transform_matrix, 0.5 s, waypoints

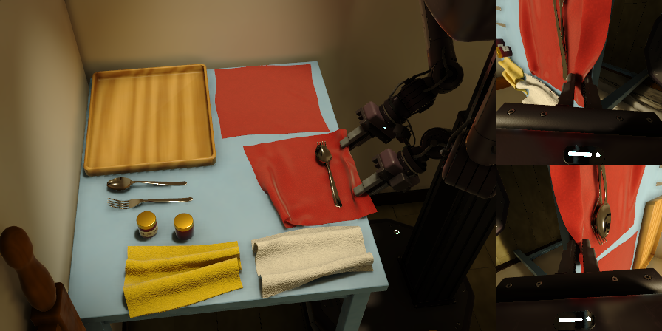R 184 -115 20, 71 0 -71, 71 0 71, 9. L 187 42 24, 71 0 -71, -71 1 -71, 12. Base. Camera 548 810 1039, -8 -65 -75, -99 12 0
right matrix: 0.002 0.707 0.708 0.184 1.000 -0.001 -0.002 -0.115 -0.001 0.708 -0.707 0.020; gripper: 0.009
left matrix: -0.006 -0.709 0.705 0.187 -1.000 0.006 -0.003 0.042 -0.002 -0.705 -0.709 0.024; gripper: 0.012
base: 0.000 0.000 0.000

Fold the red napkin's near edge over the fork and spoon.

right matrix: 0.002 0.706 0.708 0.184 1.000 -0.001 -0.002 -0.114 -0.001 0.708 -0.706 0.020; gripper: 0.006
left matrix: -0.006 -0.709 0.705 0.188 -1.000 0.006 -0.003 0.042 -0.002 -0.705 -0.709 0.024; gripper: 0.003
